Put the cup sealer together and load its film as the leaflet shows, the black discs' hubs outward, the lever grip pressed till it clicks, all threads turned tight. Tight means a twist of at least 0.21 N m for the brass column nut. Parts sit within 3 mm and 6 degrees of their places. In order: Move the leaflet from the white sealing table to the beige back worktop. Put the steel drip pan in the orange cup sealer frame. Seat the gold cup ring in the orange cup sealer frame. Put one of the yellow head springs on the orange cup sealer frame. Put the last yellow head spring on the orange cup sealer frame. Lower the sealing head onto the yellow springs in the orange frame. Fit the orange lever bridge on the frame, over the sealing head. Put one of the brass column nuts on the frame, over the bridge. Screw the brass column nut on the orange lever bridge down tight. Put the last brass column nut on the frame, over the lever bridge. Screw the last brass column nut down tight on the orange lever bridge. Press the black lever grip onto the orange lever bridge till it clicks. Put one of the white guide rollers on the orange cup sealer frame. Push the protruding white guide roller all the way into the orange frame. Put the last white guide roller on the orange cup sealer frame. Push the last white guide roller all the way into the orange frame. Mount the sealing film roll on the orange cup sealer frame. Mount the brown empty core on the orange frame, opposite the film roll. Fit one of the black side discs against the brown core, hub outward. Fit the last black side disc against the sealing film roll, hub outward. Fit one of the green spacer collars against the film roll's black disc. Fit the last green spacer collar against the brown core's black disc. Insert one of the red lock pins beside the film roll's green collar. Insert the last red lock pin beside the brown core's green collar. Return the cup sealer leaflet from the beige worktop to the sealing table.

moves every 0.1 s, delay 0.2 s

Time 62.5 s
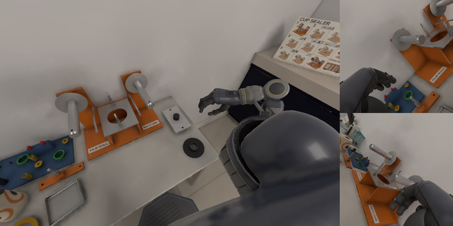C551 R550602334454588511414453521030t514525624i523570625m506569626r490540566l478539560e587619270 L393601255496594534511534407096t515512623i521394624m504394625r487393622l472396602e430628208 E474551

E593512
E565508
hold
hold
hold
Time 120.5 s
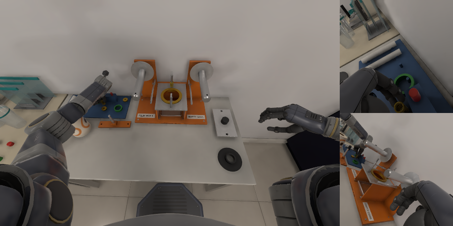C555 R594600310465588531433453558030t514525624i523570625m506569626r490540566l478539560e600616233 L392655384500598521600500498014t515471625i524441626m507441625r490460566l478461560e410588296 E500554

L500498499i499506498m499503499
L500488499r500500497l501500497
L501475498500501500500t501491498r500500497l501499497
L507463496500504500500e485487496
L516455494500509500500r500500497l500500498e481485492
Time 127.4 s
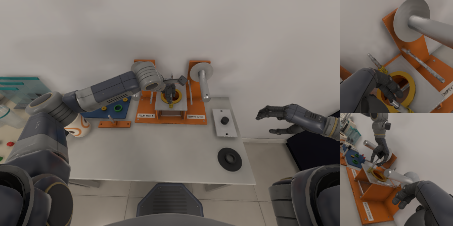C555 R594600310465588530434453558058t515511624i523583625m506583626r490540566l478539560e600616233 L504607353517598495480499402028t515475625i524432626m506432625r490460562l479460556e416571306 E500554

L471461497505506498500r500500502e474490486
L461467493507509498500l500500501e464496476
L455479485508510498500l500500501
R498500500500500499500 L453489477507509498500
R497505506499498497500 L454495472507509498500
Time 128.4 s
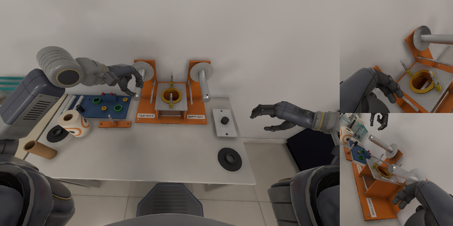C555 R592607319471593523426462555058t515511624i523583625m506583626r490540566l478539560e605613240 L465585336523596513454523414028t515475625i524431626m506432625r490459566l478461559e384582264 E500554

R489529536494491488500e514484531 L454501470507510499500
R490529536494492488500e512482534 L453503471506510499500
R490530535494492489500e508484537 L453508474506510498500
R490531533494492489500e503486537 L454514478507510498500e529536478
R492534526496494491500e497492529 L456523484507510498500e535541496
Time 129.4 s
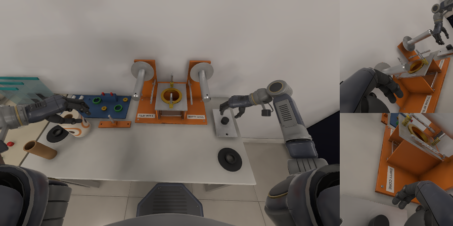C555 R584642348500600500407500538058t515511624i523583625m506583626r490540566l478539560e609604266 L420598314536588530432547443028t515475625i524431626m506432625r490459566l478461559e404613231 E500554

hold
hold
hold
hold
L501500499
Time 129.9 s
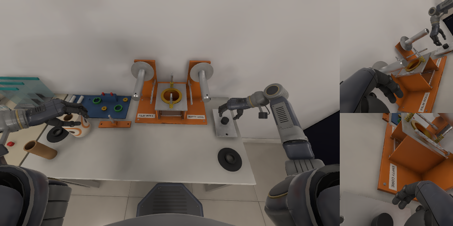C555 R584644348500600500407500538058t515511624i523583625m506583626r490540566l478539560e608604267 L418600314537588529431547445028t515475625i524431626m506432625r490459566l478461559e404613232 E500554

hold
R500499500 L501499499
hold
R500499499
hold
R500504499t500506500i500495500m500495500
R500512499
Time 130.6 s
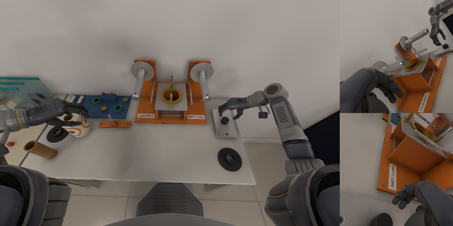C555 R584644349500600500407500538058t515511624i523583625m506583626r490540566l478539560e608604267 L419600314537588529431547445028t515475625i524431626m506432625r490459566l478461559e404613232 E500554

R500517498i500495500m500495500 L500500499
R500519498t500504500i500495500m500494500
R500517499t500504500i500495500m500494500
R500512499i500495500m500494500
R500507499t500503500i500495500m500494500
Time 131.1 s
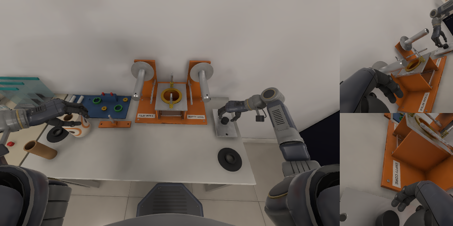C555 R584651348500600500407500538043t515518624i523576626m506575626r490540566l478539560e606607266 L419600314537588529431547445028t515475625i524431626m506432625r490459566l478461559e404613232 E500554

Rt500503500i500495500m500494500
Rt500504500i500494500m500500499
Rt501505499i500497499m500496498
Rt502518496i499492498m500490497r500500498l501500498
Rt502524494i499489497m500487496r500500497
Ri498488497l501500497
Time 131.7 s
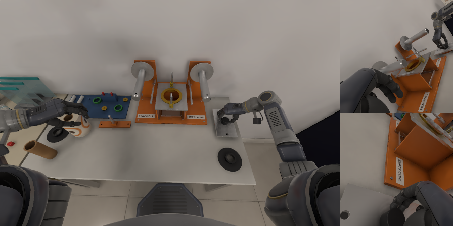C555 R584654348500600500407500538034t515521624i524570626m506571625r490540566l478539560e606607266 L419600314537588529431547445028t515475625i524431626m506432625r490459566l478461559e404613232 E500554

Ri498487497m500486496r500500497
Rr500500497l501500498
R501493499l500500498
R501482498t502523493r500500497l500500498
R499466499t502527492i498486496m499485494l500500498
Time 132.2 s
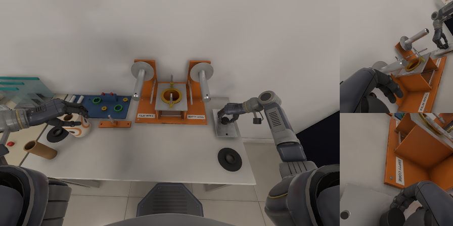C555 R584654348500600500407500538032t515522624i524569626m506570626r490540561l479540556e606607266 L419600314537588529431547445028t515475625i524431626m506432625r490459566l478461559e404613232 E500554

R497450499t502530490i498485495m499484493r500501497l500501498e513485506
R494443499t503533488i498483495m499482492l500501498e514481509
R492443499l500501498e512480511
R490445500r500501499e510479513
R490446500t502533488l500501499e509478514
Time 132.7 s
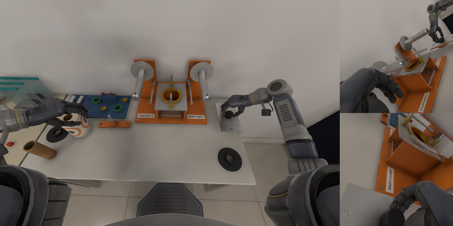C555 R582632348500600500407500538031t515523624i524569625m505569626r490541557l478541552e611600268 L418600314537588529431547445028t515475625i524431626m506432625r490459566l478461559e404613232 E500554

R491445499e508477515
R491445499r500501499e507476516
R490446499e506473518
R490446499e505471518
R488447501500499500500e502469520
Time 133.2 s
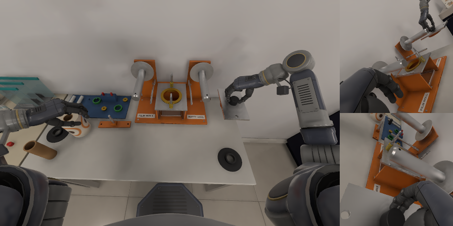C555 R577604348500600500407500538031t515523624i524569625m505569626r490542556l478542551e615587276 L419600314537588529431547445028t515475625i524431626m506432625r490459566l478461559e404613232 E500554

R483448503e499468522
R475454507e494471524
R466462511e488473527
R459471514e483477528
R455481517e479482528
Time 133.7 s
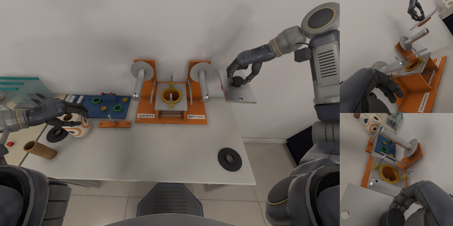C555 R567578351500600500407500537031t515523624i524569625m505569626r490542556l478542551e613571289 L418600314537588529431547445028t515475625i524431626m506432625r490459566l478461559e404613232 E500554

R453490519e476486527
R452494519e474489525
R452496519e471491524
R453497519e468489524
R453498519e467488522
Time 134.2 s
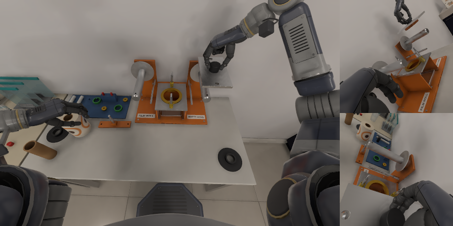C555 R542572361500600499407501537031t515523624i524569625m505569626r490542556l478542551e600564303 L419600314537588529431547445028t515475625i524431626m506432625r490459566l478461559e404613231 E500554

R453500518e465490520
R454507515e467496516
R457518509e473504511
R464529504e480514506
R474535501e487519502
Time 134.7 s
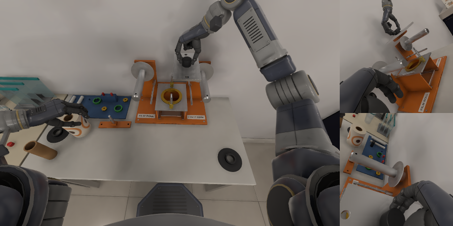C555 R518574371500600499407501537031t515523624i524569625m505569626r490542556l478542551e585560312 L419600314537588529431547445028t515475625i524431626m506432625r490459566l478461559e404613231 E500554

R485533499e494519499
R496527498e500517497
R501517498e501510498
R502505498
hold
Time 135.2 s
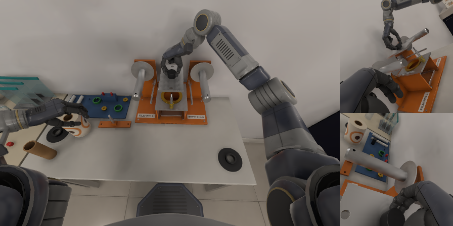C555 R505593372501600500407501537031t515523624i524569625m505569626r490542556l478542551e579570312 L419600314537588529431547445028t515475625i524431626m506432625r490459566l478461559e404613231 E500554

hold
hold
Rt501533488m501483493r499501500
hold
R502496498
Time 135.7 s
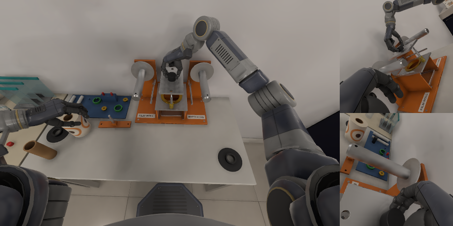C555 R505594372500600500407500537031t515523624i524569625m505569626r490542556l478542551e580570312 L419600314537588529431547445028t515475625i524431626m506432625r490459566l478461559e404613231 E500554

hold
hold
hold
R501499498500502501500
R501502497501505502500t504532489
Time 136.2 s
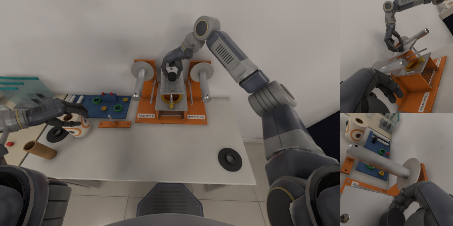C555 R505594372500600500407500537031t513523624i524569625m506570626r489543556l478542551e580570312 L419600314537588529431547445028t515475625i524431626m506432625r490459566l478461559e404613231 E500554

R501504498501504501500
R501505498
R500507498
R500508498t505533488
R501504498
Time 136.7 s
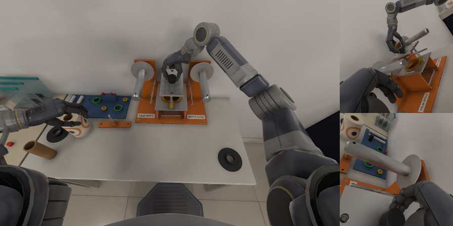C555 R505598372499600500409499541031t514523624i524568625m506570626r489543556l478542551e581574311 L419600314537588529431547445028t515475625i524431626m506432625r490459566l478461559e404613231 E500554

hold
hold
R501497498501500500500
R501500499503499500500
R501503499
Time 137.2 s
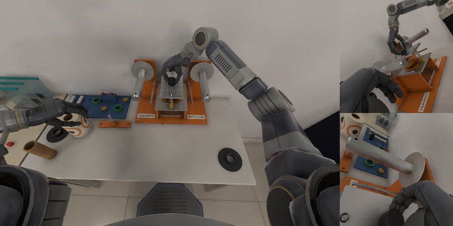C555 R505600372499600501409499541031t515523624i524568625m506570626r489543556l478542551e581575311 L419600314537588529431547445028t515475625i524431626m506432625r490459566l478461559e404613231 E500554

R501505498
hold
hold
R501496499
hold
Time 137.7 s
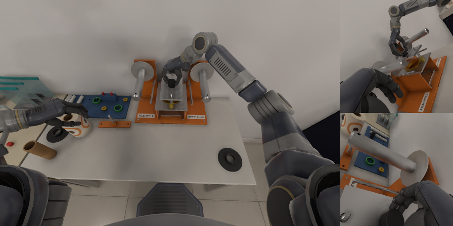C555 R505603372499600503409498540031t515523624i524568625m506570626r489543556l478542551e582577310 L419600314537588529431547445028t515475625i524431626m506432625r490459566l478461559e404613231 E500554

R500498498
R500506498
R501515498500500499500
R501517499e500507497
R500513499e500505498
R501505498e500503499
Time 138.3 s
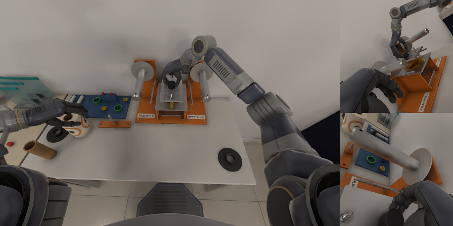C555 R505609372500600503408499540031t515523624i524568625m506570626r489543556l478542551e582580309 L419600314537588529431547445028t515475625i524431626m506432625r490459566l478461559e404613231 E500554

R501499498e500501499
Re499499500
hold
hold
hold
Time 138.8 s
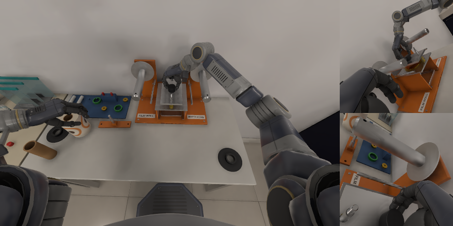C555 R505612372500600503409499540031t515523624i524568625m506570626r489543556l478542551e582581308 L419600314537588529431547445028t515475625i524431626m506432625r490459566l478461559e404613231 E500554

R501499499t502517496i498492498m500490497 Lt500508500i500493500m500492501
R501498499t500501500i500499500m500499500 L501499499i500492500m500491501
R501497498t500499500i500502500m500502500 Lm500493500
R501496498t500498500i500503500m500503500 L501500499
R502495499t500497500i500504500m500503500
R501492499t500493500i500507500m500507500r500499502l500499501 Lt500501500
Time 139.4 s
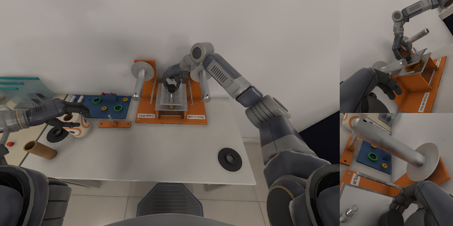C555 R505612372500600503409499540036t515520625i525570626m506572626r489543556l478542551e582581309 L419600314537588529431547445043t515482625i524424626m506424626r490459566l478461559e404613232 E500554

R501485499i499507500m500506499r500500504l500500503
R503477497t500497500r500499503l500499503
R511471491501501502500m500501499r501497504l501498506e512490499
R521468484502502503500t500501500r501498504e524493492
R532471477502502504500r500499504l500500503e531500485
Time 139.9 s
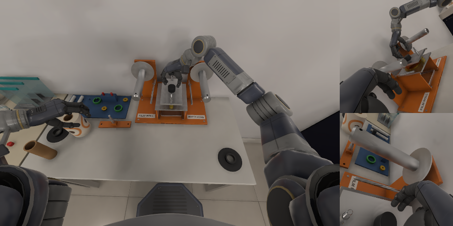C555 R506603371499600503409498541050t515514625i524578626m506579625r490542560l478541554e584577309 L419600314537588529431547445044t515483625i524424626m506423625r490459566l478461559e404613232 E500554

R538476473502503505500l501500502e535507478 L502499500499499501500
R541478471502504505500r500500502e534510474 L502505506497494502500
R540478471502504505500r500500502e532509472 L502511513495489503500e508506505
R540479471503503505500e529509470 L503514517493486504500e511510509
R541480471502503505500e526510469 L503516519492484504500
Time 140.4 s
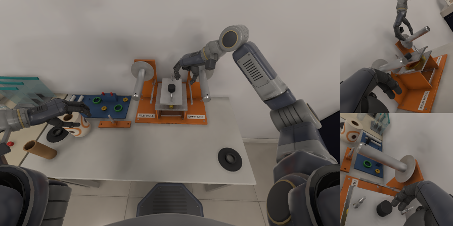C555 R524588359491599509412488546049t515515625i524579626m506579625r490540565l479539559e602580297 L419602316534590528434544439044t515483625i524424626m506423625r490459566l478461559e405614233 E500554

R541483471502504506500e523513466 L503517519492483504500
R542488469503504506500e520516463 L503516519492483504500
R543494468503503505500e516520460 L503516519492483505500
R543500469502504505500e511523457 L503517520492484505500
R543507469502504506500e504528454 L503517520493484504500
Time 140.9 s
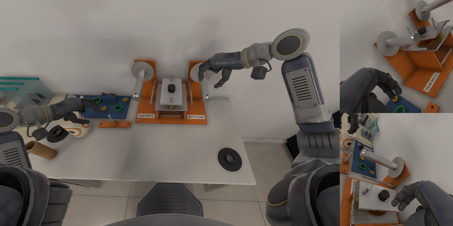C555 R546580343482597516417476551049t515515625i524579626m506579625r490540566l479539559e615588277 L419612327519596521454528416044t515483625i524423626m506423625r490459566l478461559e408616237 E500554

R542513470503503506500e497531453 L502517520493483504500
R541517470503503505500 L503517520492483504500
R540520471502504505500 L502518520492484505500
R539522471502504505500 L502522520492484505500
R539523472502503505500 L502528518493485504500
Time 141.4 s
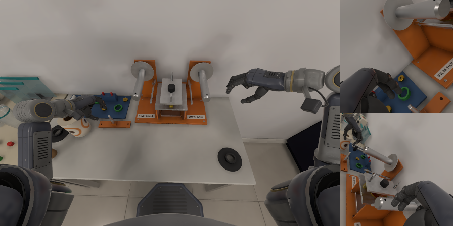C555 R569585327473593523424465555049t515515625i524579626m506579625r490540566l479539559e612605251 L420622339507599510481511402044t515483625i524423626m506423625r490459566l478461559e406616245 E500554

R539523472502503505500 L501536513495489503500
R537522473502503505500e480515475 L500540507497494502500
R529517477502502504500 L500536502499497501500
R520512484501502502500 L500527499
R511506492 L500515499
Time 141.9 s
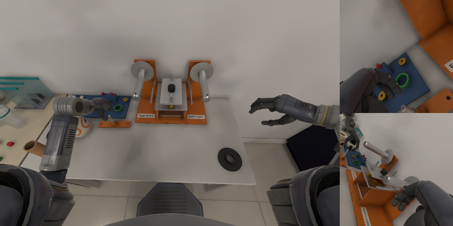C555 R590597313466589530432454558049t515515625i524579626m506579625r490540566l479539559e600616236 L420640346500600500501500400044t515483625i524423626m506423625r490459566l478460559e412619248 E500554

R503501497500500500500
R500500499
hold
L500500499t500495500i500505500m500504500
L500509499t500494500i500506500m500505500
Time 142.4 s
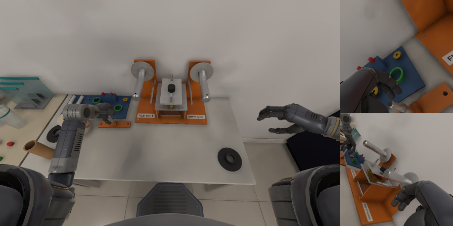C555 R594600310465588531434453558049t515515625i524579626m506579625r490540566l479539559e599617235 L420646346500600500502500400044t515483625i524423626m506423625r490459566l478461559e414621247 E500554

L500518499t500494500i500506500m500505500e505503495
L499522499t500495500i500506500m500505500
L499521499t500495500i500506500m500505500
L500517499t500495500i500506500m500505500
L500511499t500494500i500507500m500505500
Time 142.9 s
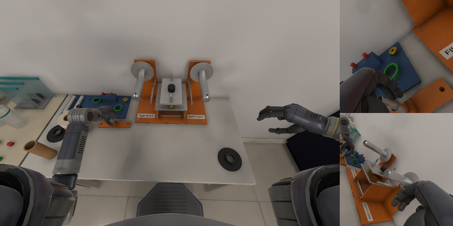C555 R594600310465588531434453558049t515515625i524579626m506579625r490540566l479539559e599617235 L420655346500600500502500400028t515475625i524433626m506431625r490459566l478460559e417623245 E500554

Lt500494500i499501500m500505500
L500501499t500499500m500505500
R499499499 Lt500495498i499506498m500502499
Lt501489497i499510498m500504498r500500497l501500498
Lt501484495i499511497m500506497
Lr500500497l501499497
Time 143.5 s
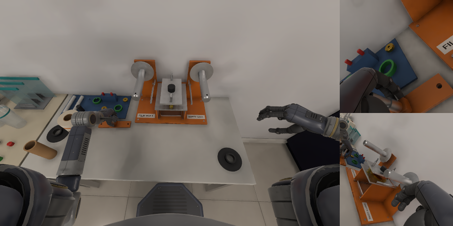C555 R594600310465588531434453558049t515515625i524579626m506579625r490540566l479539559e599617235 L420658346500600500502500400020t515471625i524436626m506435626r490459566l478461559e419623244 E500554

Lr500500497
Lr500500497l500500498
L500498499r500500497l500500498
L500487499
L500473499500501500500r500499497l500499498
L505459497500504500500
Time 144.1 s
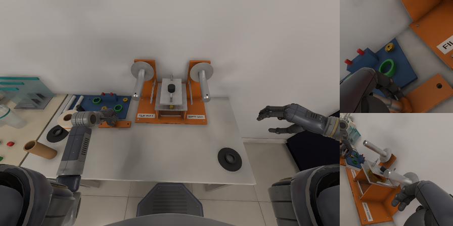C555 R594600310465588531434453558049t515515625i524579626m506579625r490540566l479539559e599617235 L421657346500600500502500400019t515470624i524437626m506436625r490460560l479460554e418623244 E500554

L512449495500508500500e476485512
L520447493500513500500r499499498l500499498e473482515
L525449492500516500500e475481518
L528451492500518500500e477480521
L528451492500518500500e478477525
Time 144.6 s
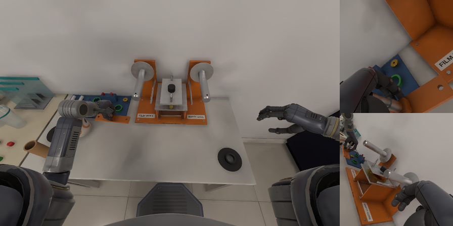C555 R594600310465588531434453558049t515515625i524579626m506579625r490540566l479539559e599617235 L427634344500600500487500401019t514470624i524437626m506436625r490458557l478458552e407615251 E500554

L527452491500518499500e480475528
L527452491500518499500e483472530
L527451492500518500500t503485495r500499500e486470533
L528451492500518500500e489468535
L528452492500518499500e493467535
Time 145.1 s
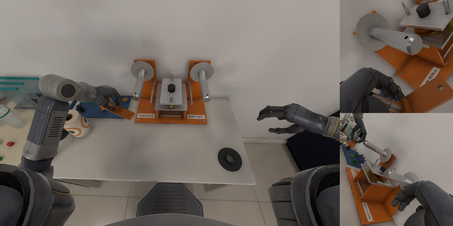C555 R594600310465588531434453558049t515515625i524579626m506579625r490540566l479539559e599617235 L442608340500600500454500411019t514470624i524437626m506436625r490458556l478458551e397601266 E500554

L528453493499518499500e498467536
L530459498499518499500e504468536
L532466503500519500500e510471536
L534475509500519500500e515475534
L536483515500519499500e521480533
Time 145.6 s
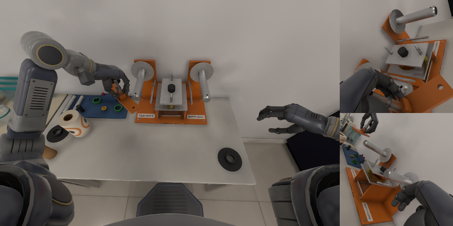C555 R594600310465588531434453558049t515515625i524579626m506579625r490540566l479539559e599617235 L459584337500600500426500433019t515470624i524437626m506436625r490457556l478458551e397584286 E500554

L538492522500518499500e526485531
L539500527501518500500e529488529
L539506531501518500500e533488528
L540509533500518500500
L539511534500517500500
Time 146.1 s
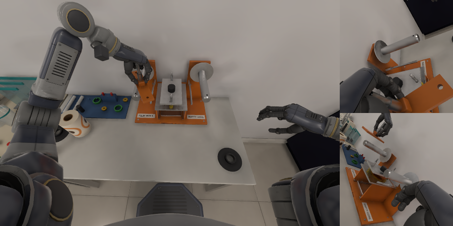C555 R594600310465588531434453558049t515515625i524579626m506579625r490540566l479539559e599617235 L477579347500600500408499460019t515470624i524437626m506436625r490457556l478458551e408576300 E500554

L539512534501517499500
L537514532501517499500
L533516529501515500500
L521519519502510500500
L509521508
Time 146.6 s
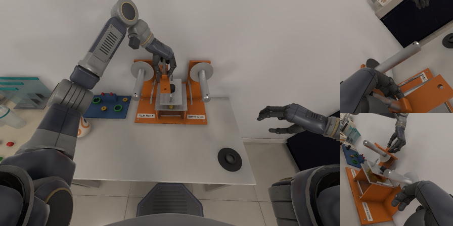C555 R593600310465588531434453558049t515515625i524579626m506579625r490540566l479539559e599617235 L501587368500600499400500496019t515470624i524437626m506436625r490457556l478458551e437567315 E500554

L500514502501501500500
L497504499
Lt503486496m499507497
hold
hold
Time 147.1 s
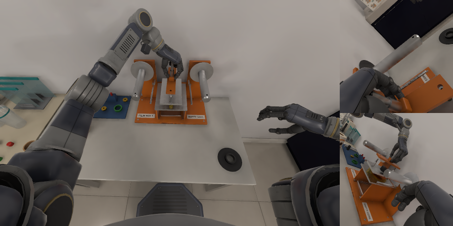C555 R593599310465588531434453558049t515515625i524579626m506579625r490540566l479539559e599617235 L505594372500600500400500503019t515470624i524437626m506436625r490457556l478458551e441568315 E500554

L498501499501498498500
L497504499501497497500
L497506499
L499507499500499499500e497503498
L500507498
